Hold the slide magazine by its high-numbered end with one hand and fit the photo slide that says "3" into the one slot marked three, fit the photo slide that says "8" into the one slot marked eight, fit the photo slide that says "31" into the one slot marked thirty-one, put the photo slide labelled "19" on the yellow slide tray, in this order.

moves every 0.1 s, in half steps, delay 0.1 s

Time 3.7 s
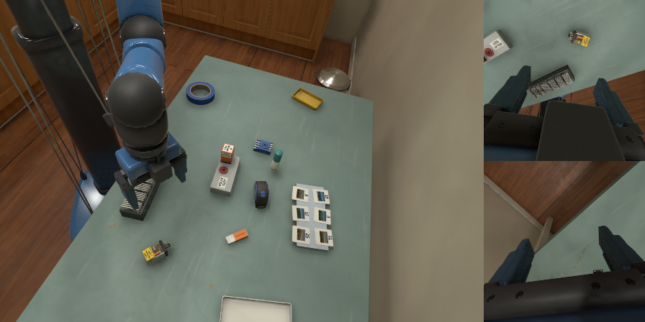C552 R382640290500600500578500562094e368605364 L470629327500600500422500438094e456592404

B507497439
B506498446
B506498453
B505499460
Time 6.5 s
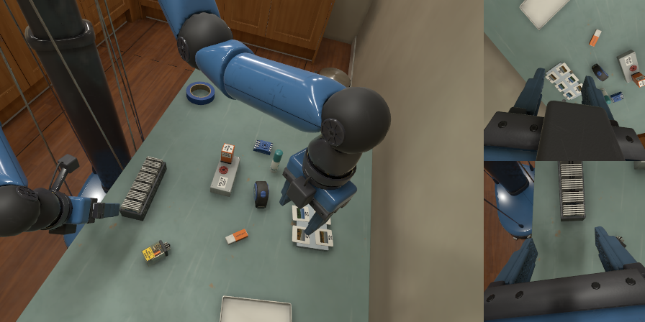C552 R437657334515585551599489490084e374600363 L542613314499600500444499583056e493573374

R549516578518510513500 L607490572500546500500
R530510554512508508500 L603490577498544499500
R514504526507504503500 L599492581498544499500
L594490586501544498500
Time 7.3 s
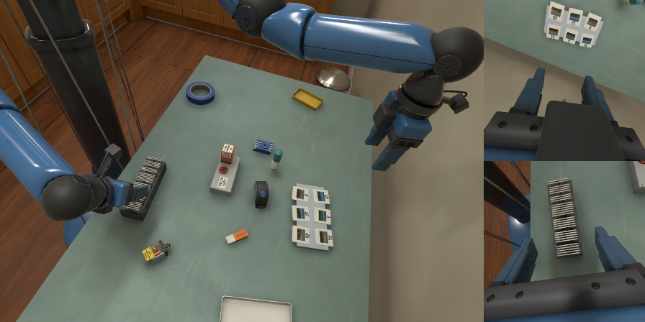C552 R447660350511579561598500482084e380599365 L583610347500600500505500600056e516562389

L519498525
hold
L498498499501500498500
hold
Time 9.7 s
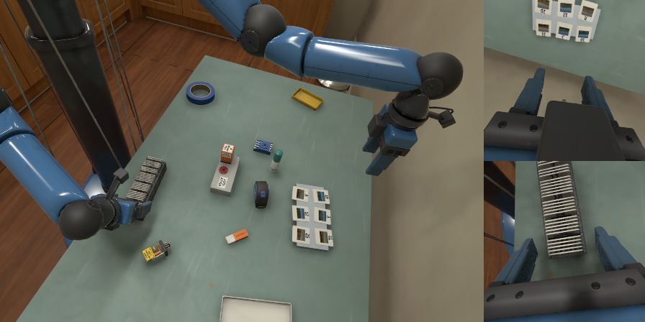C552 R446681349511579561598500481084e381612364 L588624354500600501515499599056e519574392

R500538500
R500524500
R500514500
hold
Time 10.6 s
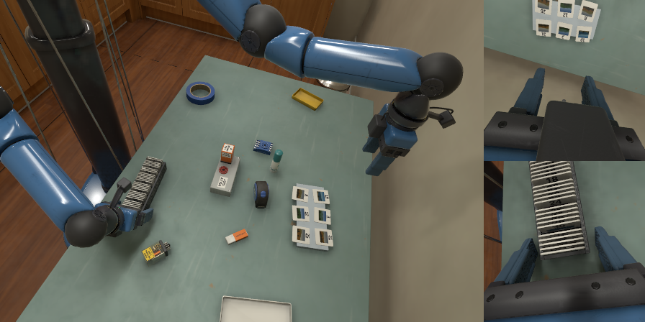C552 R446689349512579561598500481084e384610361 L588624354500600501515499599056e519574392

R499498502500500500460
R499500502500500500460
R500500500500500500490
R500500500500500500490
R500500500500500500490
hold
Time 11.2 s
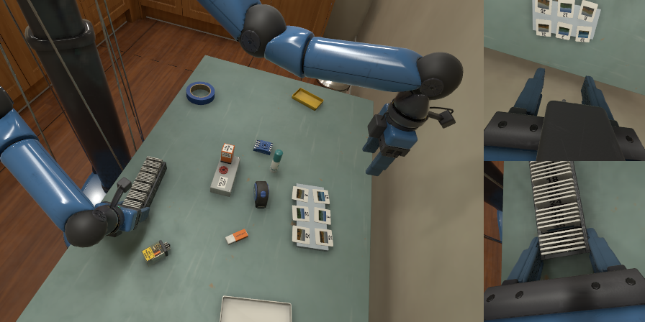C552 R446689349512579561598500481062e384610361 L588624354500600501515499599056e519574392

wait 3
R500488500 L498496499
R501476498 L499494497
R511456492500502500500 L497502496
R521436483500506500500 L496514494497502501500
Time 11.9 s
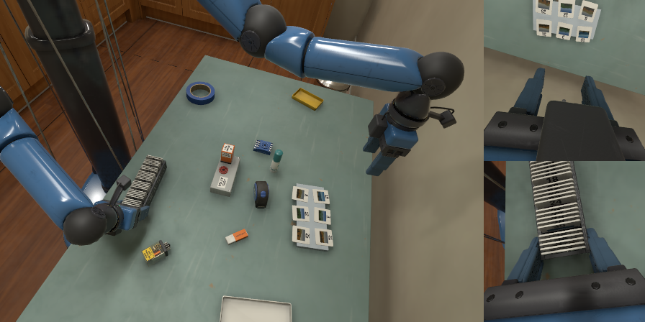C552 R446687349512579560598500480062e383611362 L588623353500600501515499599056e519574392

R539424468500510500500 L496522494
R554420455500512500500 L497522496
R564414448500516500500 L499514497
R565414446500518500500 L499506497
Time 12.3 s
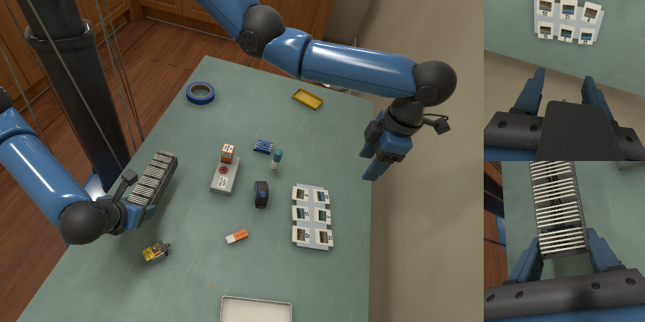C552 R456669341517580558596500472062e386609359 L587628352500600500515501599056e519575392

R563412446500516500500
R560410447500516500500
R559408448501518498500 L499498502
R559408450501518498500
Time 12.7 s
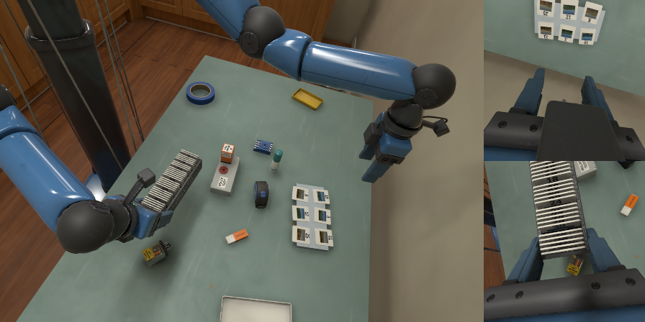C552 R470650329524580555592500460062e395600350 L587628352500600499515501599056e518575392

R559406450503518499500
R557404449503520499500
R554406450501520498500
R549412457501518498500
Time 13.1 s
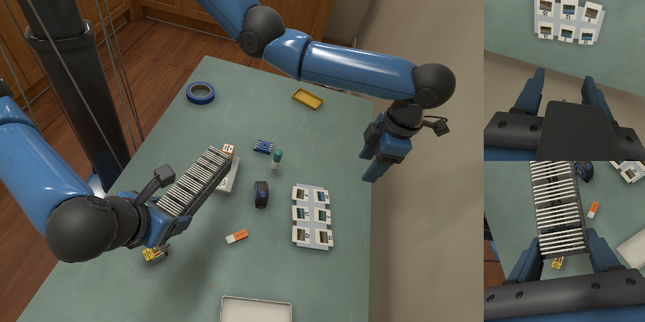C552 R482632319531580552586501448062e404587342 L587628352500600499515501599056e518575392

R535428468501514498500
R520452481501508498500
R511476492501504498500
hold
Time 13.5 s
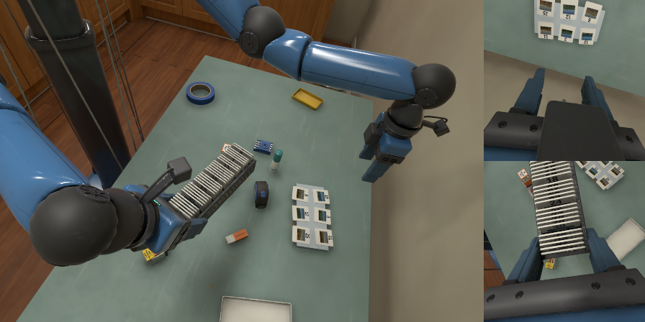C552 R490617312536580548580500440062e409576337 L588628352500600499515501599056e518575392

hold
R499500502503500499500
hold
hold
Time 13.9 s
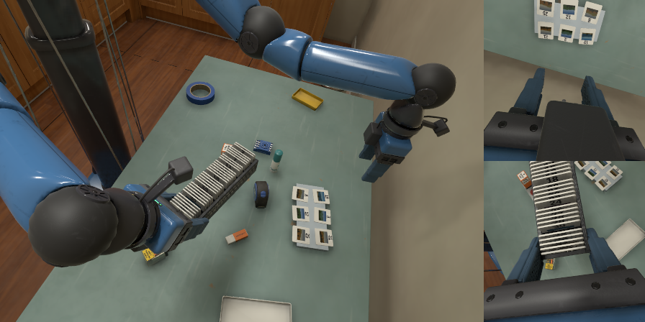C552 R490616311537579549579501439062e409575336 L587628352500600499515501599056e518575392

L498498499
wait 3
L499500502
R500506500e500510500 L499508502e500510500
R500518500e500522500 L499518502e500520500
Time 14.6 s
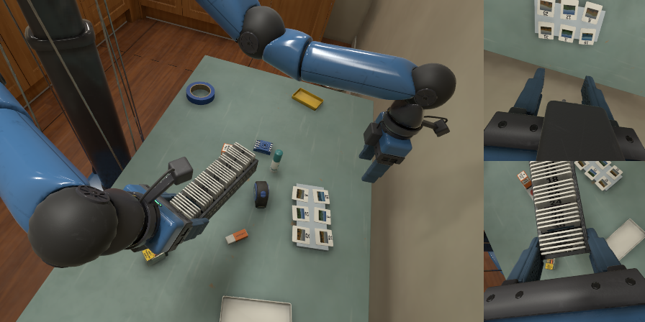C552 R490616311537579549579500439062e409575336 L587628352500600499515501599056e518575392

R497528501e500532500 L500528500e500530500
R500534500e500538500 L500536500e500536500
R500544500e500542500 L500546500e498542499
R500552500e499544502 L500554500e498544499
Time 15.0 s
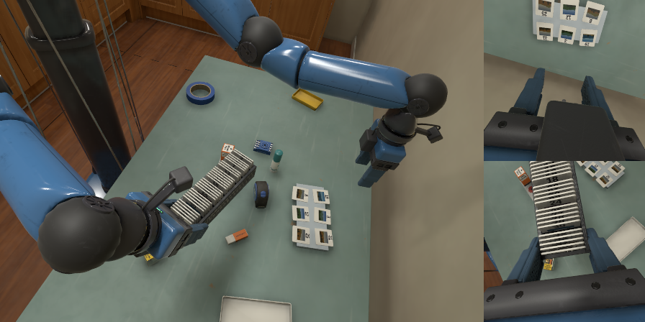C552 R490623311537579549579500439062e409581336 L587634352500600499515501599056e518581392

R500548500e499544502 L500550500e498544499
R499544502e499546502 L497544501e498544499
R497540501e499544502 L497540501e498544499
R497538501e500542500 L499538502e500542500
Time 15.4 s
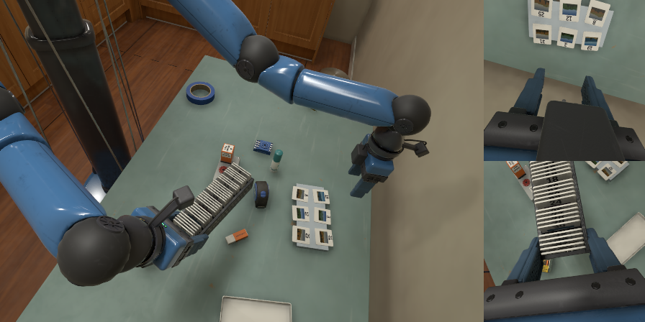C552 R490634311537579549579500439062e409591336 L587645352500600500515501599056e518591392

R500536500e500542500 L499538502e500542500
R500538500e500542500 L500540500e500542500
R499542502e500544500 L500542500e500542500
R499542502e500544500 L500542500e500542500
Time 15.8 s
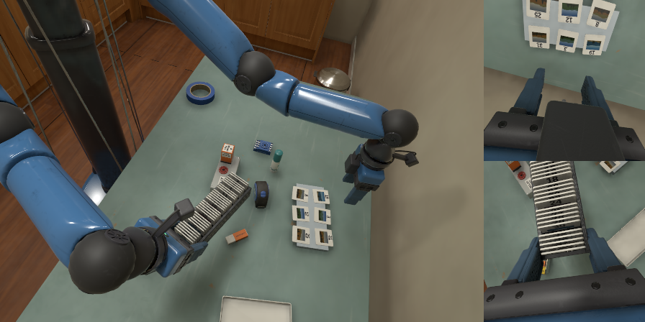C552 R490643311537579549579500439062e409601336 L587655352500600499515501599056e518600392

R500540500e500544500 L499542502e498544499
R500540500e500544500 L497542501e498544499
R498540499e500544500 L497540501e500542500
R497540501e500542500 L500542500e500542500
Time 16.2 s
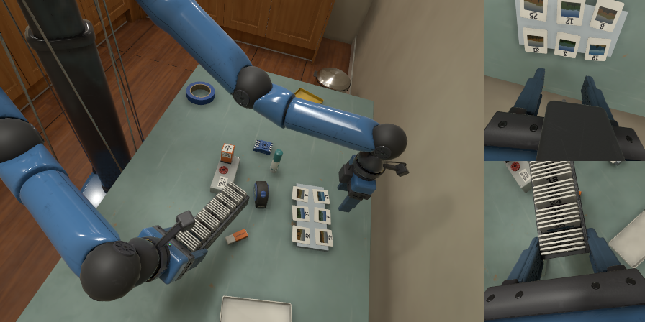C552 R490653311537579549579500439062e409610336 L587664352500600500515501599056e518610392

R499542502e500544500 L500544500e500542500
R500540500e500544500 L500540500e500542500
R500542500e500544500 L499542502e500544500
R500540500e500544500 L499542502e500544500
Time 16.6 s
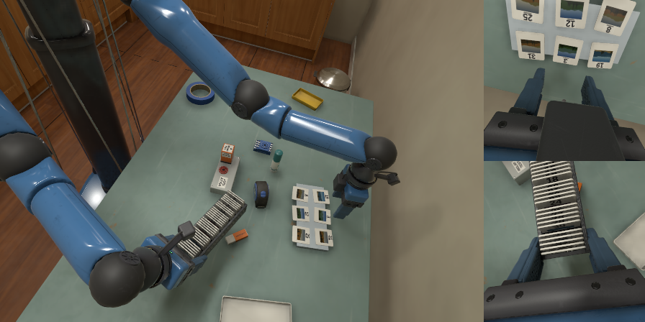C552 R490662311537579549579500439062e409620336 L587674352500600499515501599056e518620392

R499538502e500544500 L499538502e500544500
R499530502e500542500 L500530500e500542500
R499522502e500534500 L500522500e501532498
R500510500e500518500 L500514500e500518500
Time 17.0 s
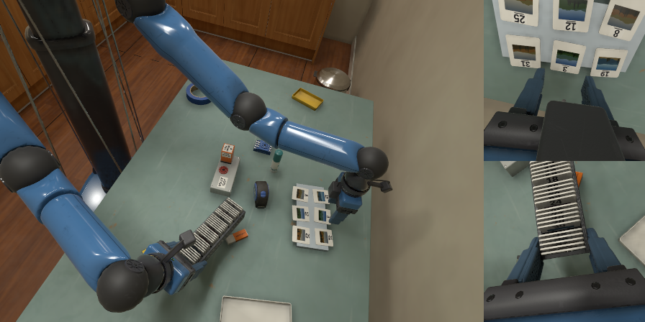C552 R490670311537579549579501439062e409629336 L587682352500600500515501599056e518629392

hold
L497500501
R497500501
hold
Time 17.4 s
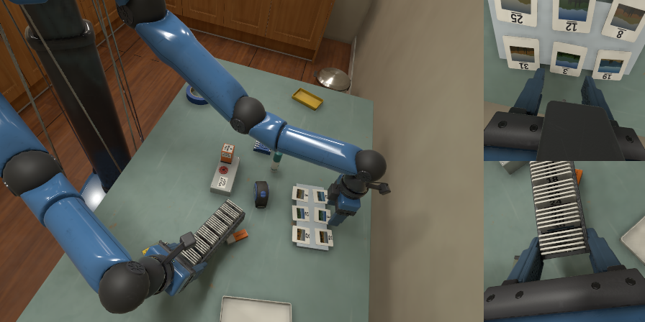C552 R490672311537579549579500439062e409632336 L588684352500600499515501599056e518632392

hold
L502514501
L503528504501500498500
L503530504
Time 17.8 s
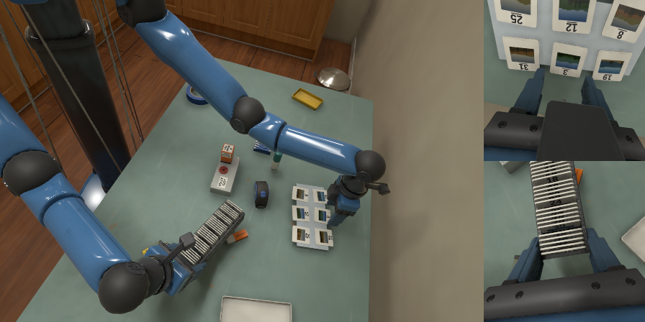C552 R490673311537579549579500439062e409632336 L587685352500600499515501599056e518631392

L499524502
L500512500
hold
hold
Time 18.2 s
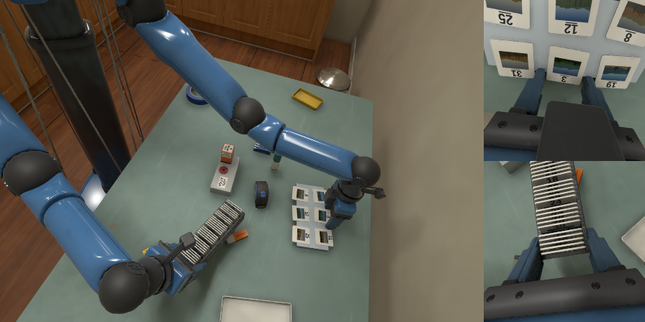C552 R490673311537579549579500439062e409632336 L588691352500600500515500599056e518632392

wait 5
L499500502500500500494
hold
hold
hold
L500500500500500500494
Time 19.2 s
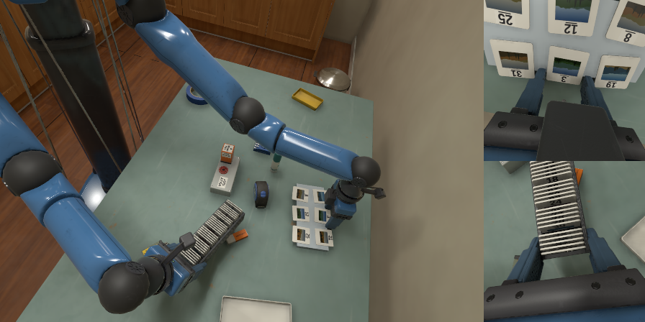C552 R490673311537579549579500439062e409632336 L588691352500600500515500599050e518632392

L500500500500500500494
hold
L500500500500500500494
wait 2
R500496500 L500498500
R500486500e500488500 L500488500e498488499
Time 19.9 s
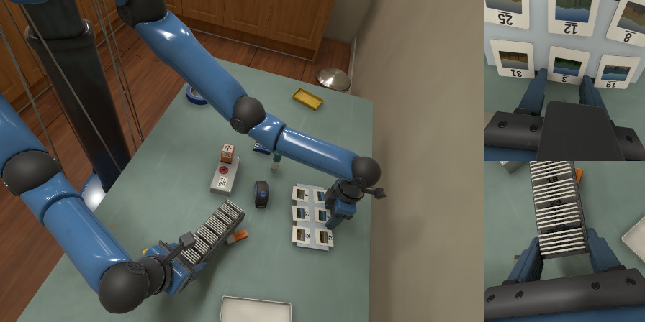C552 R490673311537579549579500439062e409632336 L588690352500600500515500599049e518632392

R500470500e500472500 L497472501e498472499
R499454502e500460500 L497454501e500460500
R498446504e500458500 L497446501e500456500
R499448502e500458500 L499448502e500456500
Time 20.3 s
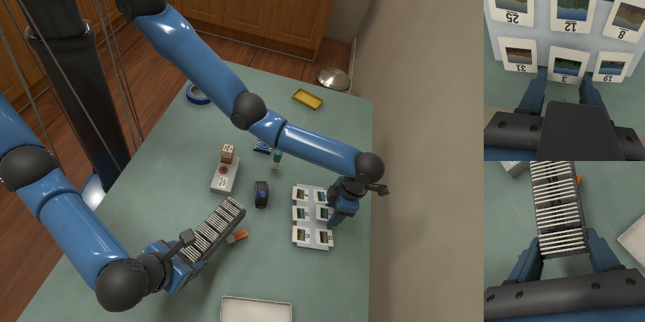C552 R490667311537579549579500439062e409626336 L588685352500600500515500599049e518627392

R500456500e500458500 L500458500e500458500
R498460499e500460500 L500462500e500458500
R498462499e499460502 L500464500e500458500
R500474500e499466502 L499474502e500462500
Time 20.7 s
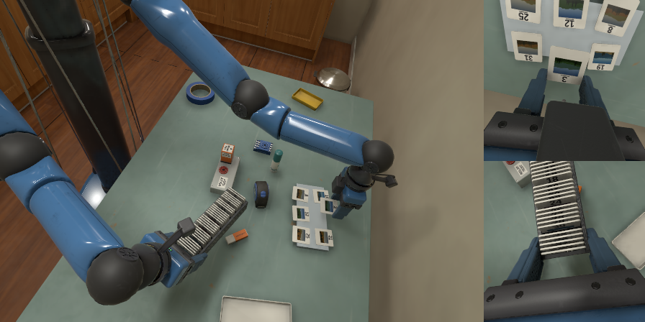C552 R490657311537579549579500439062e409617336 L588675352500600500515500599049e518617392

R499490502
hold
R500498500
hold
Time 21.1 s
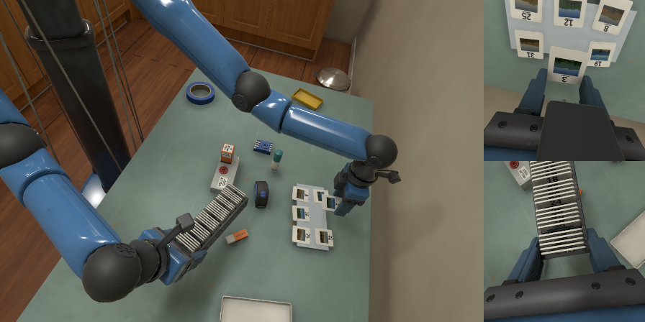C552 R490654311537579549579500439062e409613336 L588672352500600500515500599049e518613392

hold
L498486499
L496476498499496502500
L491472491494480504500
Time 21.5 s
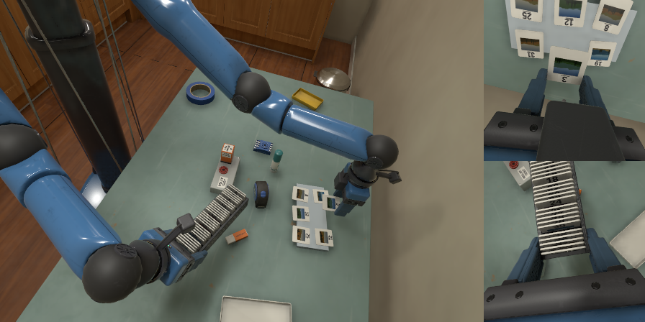C552 R490654311537579549579501439062e409613336 L588671352500600500515500599049e518613392

L483474483488462507500
L474484475482442511500
L467492467478424518500
L464494463477418525500
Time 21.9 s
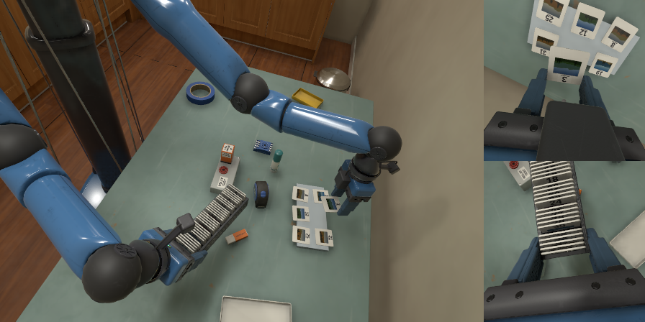C552 R490654311537579549579500439062e409613336 L584666348496600491487509599049e517615393

L461492464478418529500
L461488466479420535500
L460484468482420538500
L457482469484422543500
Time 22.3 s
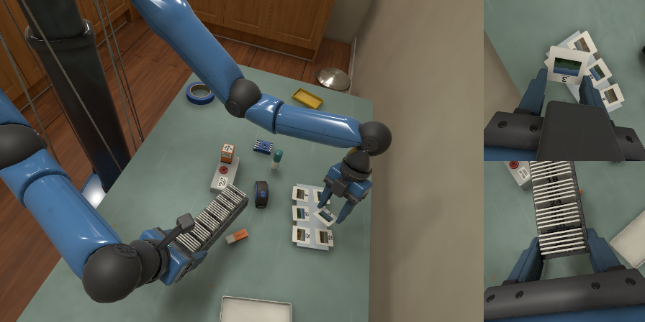C552 R490654311537579549579500439062e409613336 L576664340488594469430514570049e514622396

L454480472484426548500
L455476474487428551500
L454472476489430557500
L452470480491434562500
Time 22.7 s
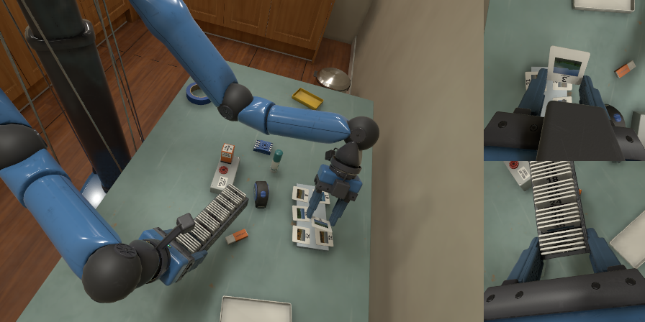C552 R490654311537579549579501439062e409613336 L567660334480584450403488519049e510629400

L452468484494438565500
L451466486496442569500
L448464489497446572500
L446462492500450575500
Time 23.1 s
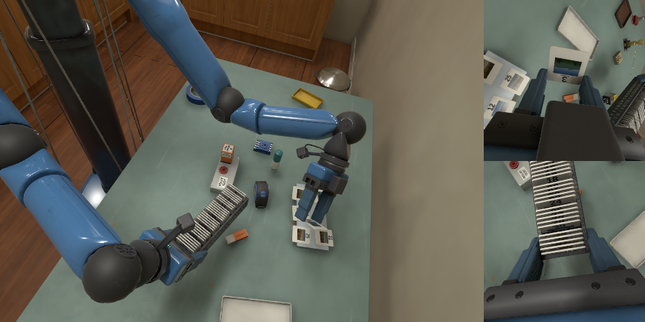C552 R490654311537579549579500439062e409613336 L557654330472571436416449480049e505635403

L444460496503454579500
L445458501505458580500
L445458505508464583500
L443456509509470586500
